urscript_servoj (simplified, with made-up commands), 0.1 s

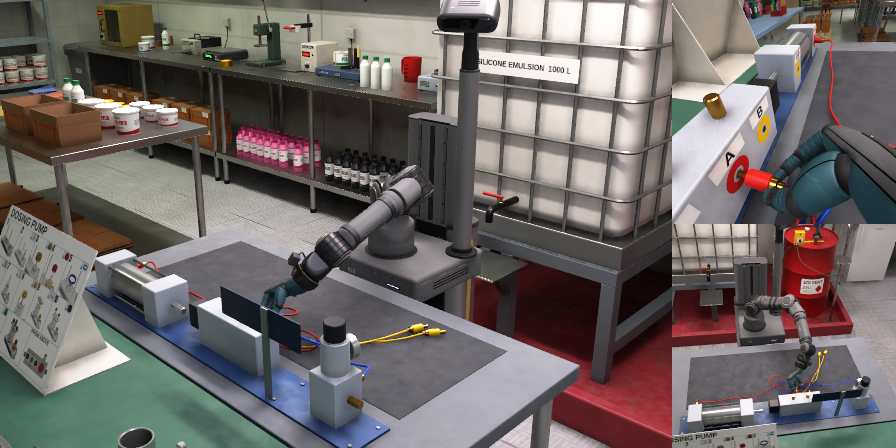R joints -60 63 -60 71 12 45 136, 647 156 938, 70 16 -69, -3 -97 -26, 3, tips 13 28 105, 13 50 105, 6 38 54. Torso joints 528. Base. Camera 1543 1315 1696, -65 -68 -34, -72 70 -2
servoj([-1.0463, 1.1012, -1.0463, 1.2381, 0.2149, 0.7877, 2.3774])
rq_move(246)
set_thumb([0.013, 0.028, 0.105])
set_index([0.013, 0.050, 0.105])
set_middle([0.006, 0.038, 0.054])
set_torso([0.528])
set_base([0.000, 0.000, 0.0000])

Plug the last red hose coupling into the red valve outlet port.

servoj([-1.0238, 1.1125, -1.0388, 1.2068, 0.2189, 0.7904, 2.3741])
rq_move(255)
set_thumb([0.016, 0.054, 0.094])
set_index([0.018, 0.026, 0.093])
set_base([0.000, 0.000, 0.0003])
